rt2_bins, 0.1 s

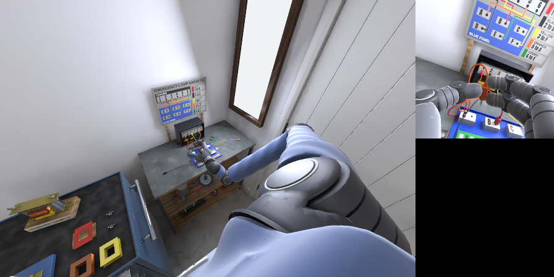R 714 -453 953, 98 -16 -12, -12 -94 31, 5, tips 0 -16 158, 15 12 159, -15 12 160. Base. Head -41 41. Camera 117 -64 1642, 56 -49 -66, -66 -75 0

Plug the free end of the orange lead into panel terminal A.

0 132 126 113 136 122 127 255 128 128 128 128 128 128 128 128 128 128 128 128 128 128
